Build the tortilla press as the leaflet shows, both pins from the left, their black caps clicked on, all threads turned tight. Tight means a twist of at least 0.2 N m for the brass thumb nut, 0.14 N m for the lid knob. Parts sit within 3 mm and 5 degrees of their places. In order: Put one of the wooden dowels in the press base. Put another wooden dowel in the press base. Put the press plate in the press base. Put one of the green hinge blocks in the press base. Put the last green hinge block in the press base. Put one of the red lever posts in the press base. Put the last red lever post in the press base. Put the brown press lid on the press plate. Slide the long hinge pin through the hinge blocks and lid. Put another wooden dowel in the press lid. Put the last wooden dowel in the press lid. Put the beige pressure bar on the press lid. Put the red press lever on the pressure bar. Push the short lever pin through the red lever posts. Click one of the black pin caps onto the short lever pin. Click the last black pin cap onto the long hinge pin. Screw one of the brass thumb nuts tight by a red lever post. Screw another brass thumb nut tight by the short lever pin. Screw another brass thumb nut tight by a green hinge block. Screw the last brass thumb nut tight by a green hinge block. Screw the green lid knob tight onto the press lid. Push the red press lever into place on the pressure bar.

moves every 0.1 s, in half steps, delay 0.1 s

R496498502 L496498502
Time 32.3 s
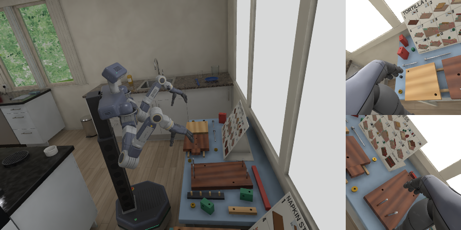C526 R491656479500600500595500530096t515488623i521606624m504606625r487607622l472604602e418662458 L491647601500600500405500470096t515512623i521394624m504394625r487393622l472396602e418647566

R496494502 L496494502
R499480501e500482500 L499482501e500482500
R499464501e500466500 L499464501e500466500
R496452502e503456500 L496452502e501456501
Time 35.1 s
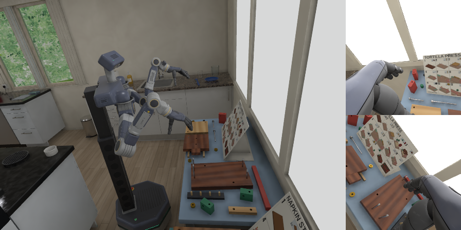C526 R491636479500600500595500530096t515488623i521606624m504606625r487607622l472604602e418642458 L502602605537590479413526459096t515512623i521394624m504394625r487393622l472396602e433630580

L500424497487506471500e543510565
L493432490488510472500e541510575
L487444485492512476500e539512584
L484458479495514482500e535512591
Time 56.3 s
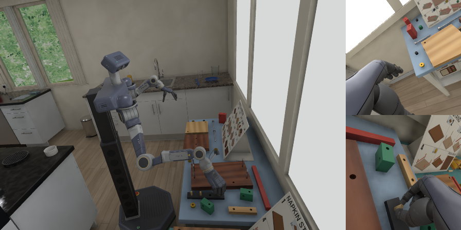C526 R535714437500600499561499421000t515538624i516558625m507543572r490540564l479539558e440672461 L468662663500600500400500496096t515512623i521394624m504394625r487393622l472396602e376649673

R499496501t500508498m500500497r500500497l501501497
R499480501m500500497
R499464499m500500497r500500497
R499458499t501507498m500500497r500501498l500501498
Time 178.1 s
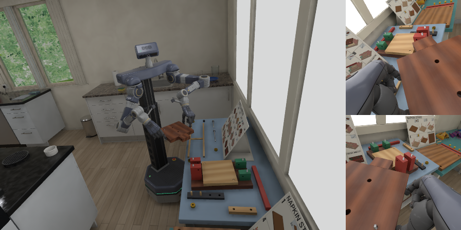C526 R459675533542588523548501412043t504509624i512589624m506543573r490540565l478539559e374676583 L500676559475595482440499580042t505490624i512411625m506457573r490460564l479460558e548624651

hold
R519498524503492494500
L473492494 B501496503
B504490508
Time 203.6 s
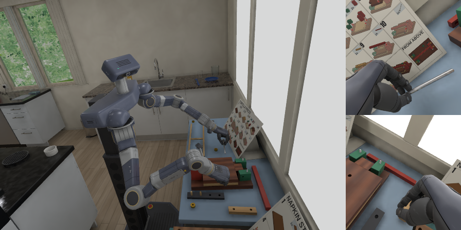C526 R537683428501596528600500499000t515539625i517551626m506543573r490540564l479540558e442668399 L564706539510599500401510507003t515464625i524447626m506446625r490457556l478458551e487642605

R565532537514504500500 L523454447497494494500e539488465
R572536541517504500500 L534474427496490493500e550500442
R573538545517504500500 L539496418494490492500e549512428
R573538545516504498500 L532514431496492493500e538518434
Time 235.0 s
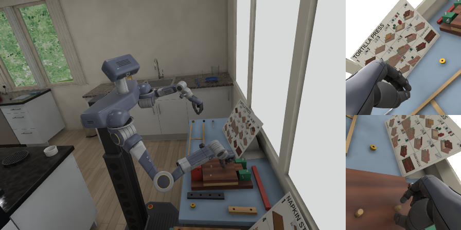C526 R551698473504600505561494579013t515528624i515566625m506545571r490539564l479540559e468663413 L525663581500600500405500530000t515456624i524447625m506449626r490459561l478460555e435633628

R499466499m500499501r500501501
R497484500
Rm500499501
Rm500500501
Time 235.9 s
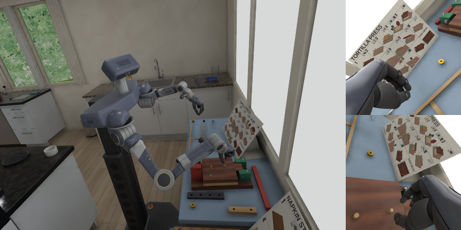C526 R550688472504600505562494579012t515528624i515566625m506544574r490540566l479539560e470659410 L526664579500600500406500533000t516458624i524444625m506447625r490459561l478460555e438633628

R444470419499526501500e438514455 L540542438501526499500i499485500m500483500r500501503l501501503e565516490
R438472414500530503500e432514458 L539544433500528497500i499492499e569516486
R437472412500530503500e431514465 L542544432499528499500r500499501
R437472415500530503500e433514472 L544544434500530500500
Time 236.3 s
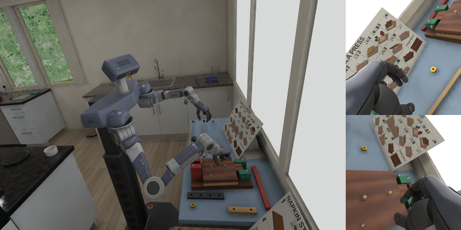C526 R540680457504600503575495566012t515528624i515566625m506544574r490540566l479539560e458662402 L535673566500600500414500550044t515483624i524424626m506423626r490460565l479461559e451637625

R439472417497530503500e436510475 L542544435501528499500
R440472415497530503500e437508479 L538542440500526497500
R438470414499530504500e440506482 L533536448499522499500
R438470414500530503500e442502486 L523526461499518499500
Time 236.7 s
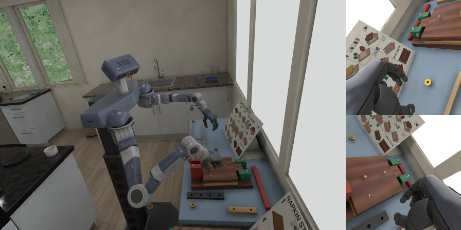C526 R527674438503600502588496547012t515528624i515566625m506544574r490540566l479539560e443665397 L544683552500600500426500568047t514484624i524422625m506423626r490460566l479461559e466641619

R437472415500530503500e443500487 L514514477
R437472415499532504500 L503504491500504500500
R439472417499530504500
R443472418497528503500 L499498501
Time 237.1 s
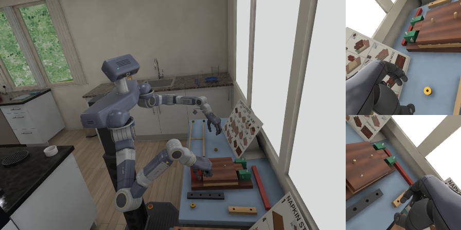C526 R513668420502600501597498525012t515528624i515566625m506544574r490540566l479539560e429666394 L548687546500600500433500574047t514484624i524422625m506423626r490460566l479461559e472642616

R450476430497524503500
R462482447500520503500
R475488468500512503500
R488494486
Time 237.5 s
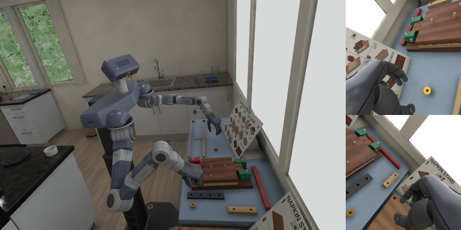C526 R502663405500600500600500507012t515528624i515566625m506544574r490540566l479539560e421665394 L548687546500600500433500574047t514484624i524422625m506423626r490460566l479461559e472642616

hold
hold
hold
hold
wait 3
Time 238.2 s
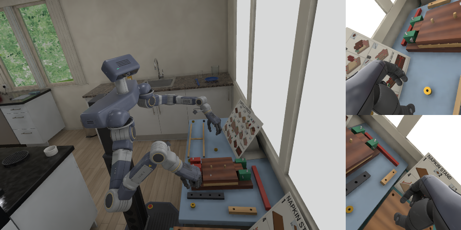C526 R501663403500600500600500505012t515528624i515566625m506544574r490540566l479539560e420665393 L548687546500600500433500574047t514484624i524422625m506423626r490460566l479461559e472642616

B501497496
R499498501 B502487486
B504473472
B506459458
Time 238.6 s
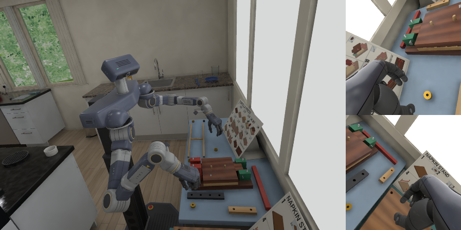C526 R499662399499600499600501502012t515528624i515566625m506544574r490540566l479539560e419664391 L549688541500600499435500576047t514484624i524422625m506423626r490460566l479461559e474642612

B507449448
B507444442
B507443441
B506446444
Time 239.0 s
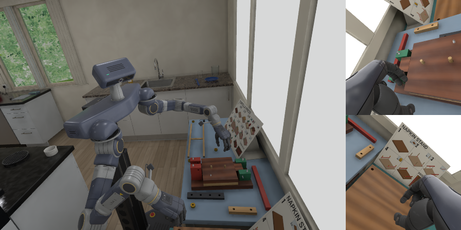C526 R480663360499600500599501486012t515528624i515566625m506544574r490540566l479539560e401665370 L552687493499600500448499585047t514484624i524422625m506423626r490460566l479461559e489642581

R496494510499500499500 B505453450
B504463460
B504475474
B502489489
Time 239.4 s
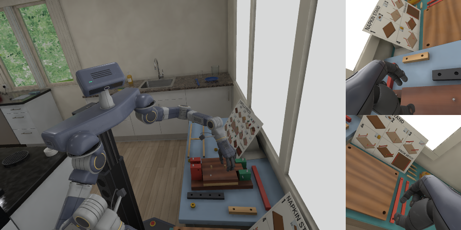C526 R456663332500600501596500472012t515528624i515566625m506544574r490540566l479539560e377665350 L547687452500600501461499592047t514484624i524422625m506423626r490460566l479461559e499642544

hold
hold
hold
R496502496
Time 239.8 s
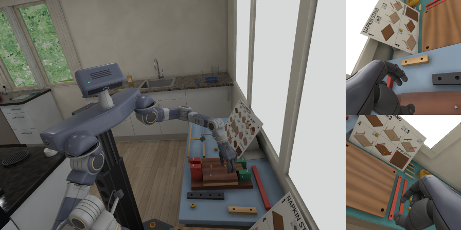C526 R457662333500600500596500472012t515528624i515566625m506544574r490540566l479539560e377665350 L548688454499600500461500592047t514484624i524422625m506423626r490460566l479461559e499642543

hold
hold
hold
hold
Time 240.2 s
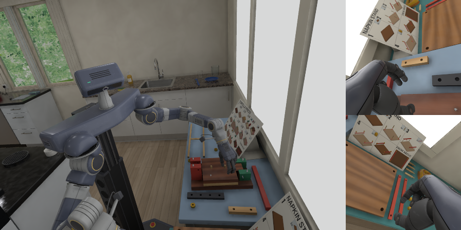C526 R456663332500600500596500471012t515528624i515566625m506544574r490540566l479539560e377665350 L548687452500600500461500592047t514484624i524422625m506423626r490460566l479461559e499642543

hold
L502508483500508500500
L509518459500516500500
L515528437500524500500
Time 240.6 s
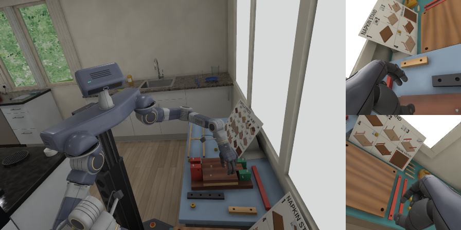C526 R456663333500600500596500471012t515528624i515566625m506544574r490540566l479539560e377665350 L549689450499600500465500594047t514484624i524422625m506423626r490460566l479461559e500643542

L519536425499528499500
L519540416499532499500
L521540415499532499500
L521538415499532499500e537502397
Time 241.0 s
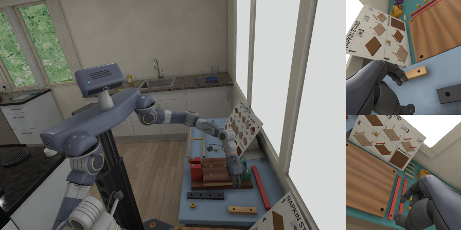C526 R457663332500600500596500471012t515528624i515566625m506544574r490540566l479539560e377665350 L553697433499600500486500599047t514484624i524422625m506423626r490460566l479461559e509646526

L521540417500532497500
L519538427500530497500
L516538440499524499500
L508538466499514499500
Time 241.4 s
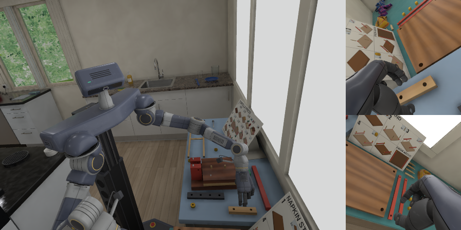C526 R456663332500600500596500471012t515528624i515566625m506544574r490540566l479539560e377665350 L557706415500600500509500600047t514484624i524422625m506423626r490460566l479461559e515646503

L501534490
L500520503
hold
hold
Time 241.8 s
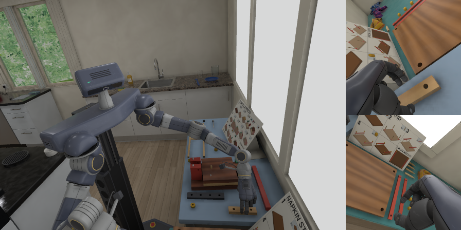C526 R456663332500600500596500471012t515528624i515566625m506544574r490540566l479539560e377665350 L558712412500600500513500599047t514484624i524422625m506422626r490460566l479461559e514648494

hold
hold
hold
hold
hold
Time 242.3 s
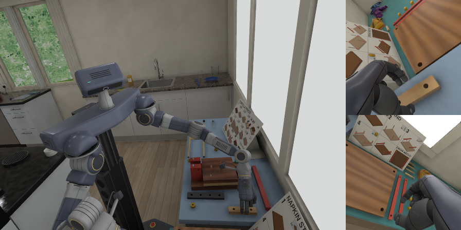C526 R456663332500600500596500471012t515528624i515566625m506544574r490540566l479539560e377665350 L558712412500600500513500599047t514484624i524422625m506422626r490460566l479461559e514648494

L500498503
hold
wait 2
L496514502
L493528502501500501500t501495500i500504500m500505499
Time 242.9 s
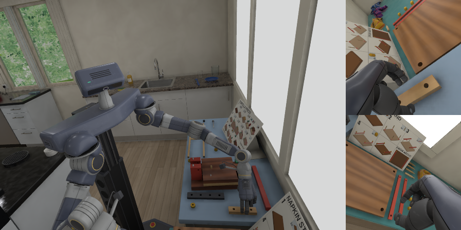C526 R456663332500600500596500471012t515528624i515566625m506544574r490540566l479539560e377665350 L559712412500600500513500599047t514484624i524422625m506422626r490460566l479461559e514648494

L494534503t501494500
L497530503i500504500m500505500
L497518503t500496500i500504500m500504500
Lt500497500i500504500m500504500
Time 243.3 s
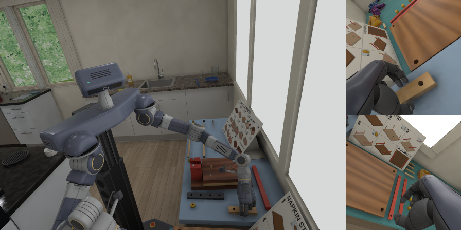C526 R456663332500600500596500471012t515528624i515566625m506544574r490540566l479539560e377665350 L558719412499600500513500599037t515479624i524427625m506428625r490460566l479461559e512651492

Lt500497500i500504500m500505500
Lt500497500i500504500m500504500
Lt500497500i500504500m500504500
Lt500496500i500504500m500499500
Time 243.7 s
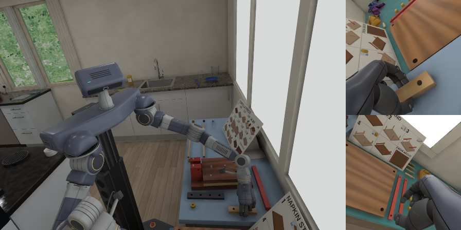C526 R456663332500600500596500471012t515528624i515566625m506544574r490540566l479539560e377665350 L558719412499600500513500599029t515476624i524431625m506432625r490460566l479461559e512651492

Lt500501500i500504500m500499500
L499496501t500496499i499501500m500503499
L499480501t501488497i499504499m500507498r500500498l500499498
L499464501t501480495i498507498m499510497r500500497l500500497e509482511
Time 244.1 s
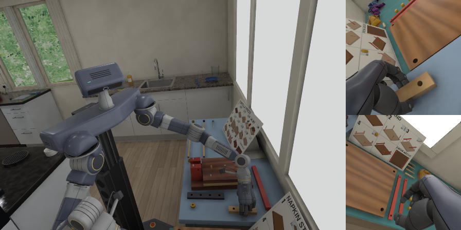C526 R456663332500600500596500471012t515528624i515566625m506544574r490540566l479539560e377665350 L558718412499600501513500599028t515476624i524433625m507433625r490460566l479461559e512651492

L500458503t501480494i499509497e512478514
L499462504i499510497m499510497r500500497l501500498
L497476503r500500497l501499498
Ll501499498
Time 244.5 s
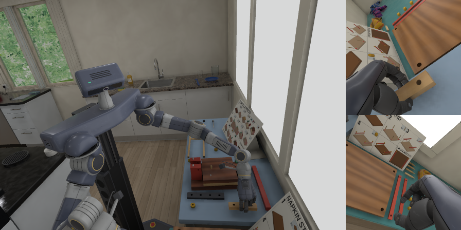C526 R456663332500600500596500471012t515528624i515566625m506544574r490540566l479539560e377665350 L558711412500600500513500599025t515473624i524433625m506434625r490460562l479461556e515647495

L499498501r500500497l500500498
hold
L496496504t501481495r500499497l500500498
L492488520
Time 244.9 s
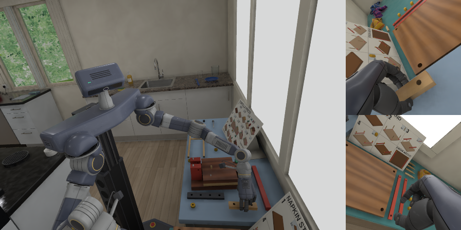C526 R456663332500600500596500471012t515528624i515566625m506544574r490540566l479539560e377665350 L558710412499600500513500599025t515473624i524434625m506434625r491460559l479460554e515647495

L487478540499498499500
L482466563r499499498l500499499
L476458577
L475454584499498499500e482494588
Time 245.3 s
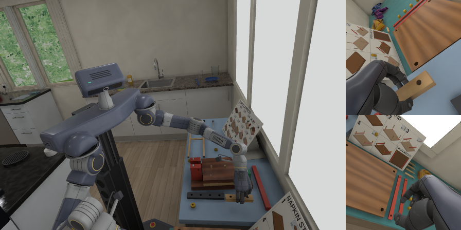C526 R456663332500600500596500471012t515528624i515566625m506544574r490540566l479539560e377665350 L555705422500600500512500599025t515474624i524434625m506434625r490458557l479460552e514648506

L474456586m500510496r500498499l500499499e477492585
L474460588500498500500e469494581
L472464590500498500500e465496577
L473470593500498500500e457500575
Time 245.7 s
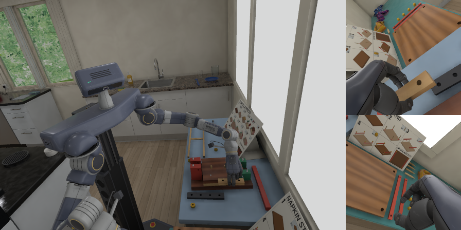C526 R456663332500600500596500471012t515528624i515566625m506544574r490540566l479539560e377665350 L549695443502600499510501599025t515474624i524434625m506434625r490457556l478458551e506646530

L473476593499498499500e452502570
L471480594e446504565
L471486594499498501500e443504559
L475490584499498501500e446504551
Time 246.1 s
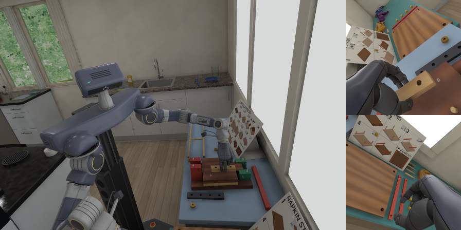C526 R456663332500600500596500471012t515528624i515566625m506544574r490540566l479539560e377665350 L544691461503600498509502600025t515474624i524434625m506434625r490457556l478458551e497647542

L478498570500498500500e453506538
L485514541e468510519
L492526517e486512503
L499520504e497508497
